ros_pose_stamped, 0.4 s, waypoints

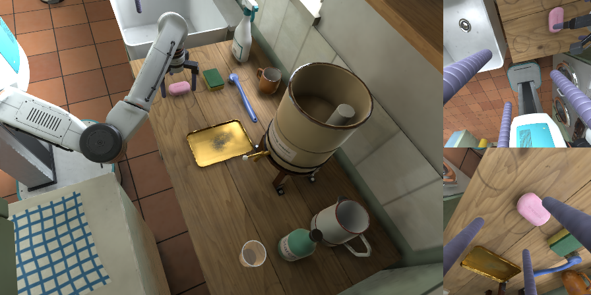R 619 -234 80, -1 0 -100, 2 100 0, 116. L 557 -9 294, 0 0 -100, 0 -100 0, 116. Camera 446 -912 849, 26 42 -87, 92 -38 9
right_pose: {position: {x: 0.6192, y: -0.2337, z: 0.0805}, orientation: {x: -0.010, y: -1.000, z: -0.001, w: 0.004}}
right_gripper: {position: 0.1160}
left_pose: {position: {x: 0.5572, y: -0.0093, z: 0.2938}, orientation: {x: -1.000, y: 0.000, z: 0.001, w: 0.001}}
left_gripper: {position: 0.1160}

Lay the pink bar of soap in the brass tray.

right_pose: {position: {x: 0.6416, y: -0.2061, z: 0.0662}, orientation: {x: -0.009, y: -1.000, z: -0.002, w: 0.000}}
left_pose: {position: {x: 0.5571, y: -0.0091, z: 0.2937}, orientation: {x: -1.000, y: 0.000, z: 0.000, w: 0.001}}
